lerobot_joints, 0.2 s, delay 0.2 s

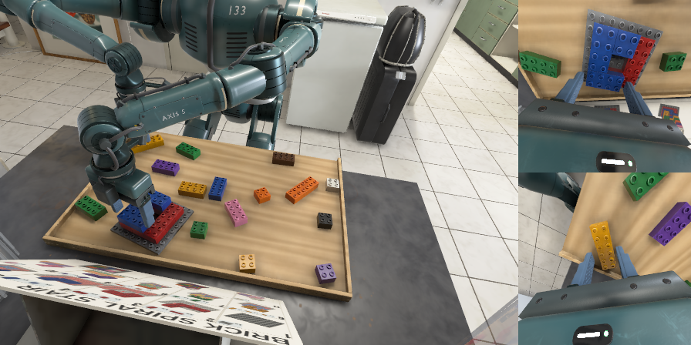R joints 105 44 -115 133 -91 72 -51, 315 -146 59, -1 0 -100, 68 74 0, 41. L joints 93 -4 -105 45 102 -81 37, 576 -12 66, 0 1 -100, 18 98 1, 73. Torso joints 254. Base. Camera 872 296 549, -71 -13 -69, -25 96 8
{"right_j1.pos": 105.1, "right_j2.pos": 43.6, "right_j3.pos": -115.2, "right_j4.pos": 132.5, "right_j5.pos": -91.2, "right_j6.pos": 71.8, "right_j7.pos": -50.7, "right_grip.pos": 37, "left_j1.pos": 92.6, "left_j2.pos": -3.6, "left_j3.pos": -105.0, "left_j4.pos": 44.7, "left_j5.pos": 102.4, "left_j6.pos": -81.5, "left_j7.pos": 36.8, "left_grip.pos": 66, "t1.pos": 254.0, "forward.pos": 0.0, "left.pos": 0.0, "turn_left.pos": 0.0}

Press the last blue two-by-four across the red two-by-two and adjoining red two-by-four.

{"right_j1.pos": 105.2, "right_j2.pos": 43.6, "right_j3.pos": -115.1, "right_j4.pos": 132.5, "right_j5.pos": -91.1, "right_j6.pos": 71.9, "right_j7.pos": -50.7, "right_grip.pos": 37, "left_j1.pos": 97.4, "left_j2.pos": 10.4, "left_j3.pos": -104.6, "left_j4.pos": 70.9, "left_j5.pos": 101.0, "left_j6.pos": -80.5, "left_j7.pos": 26.6, "left_grip.pos": 66, "t1.pos": 253.4, "forward.pos": 0.0, "left.pos": 0.0, "turn_left.pos": 0.0}
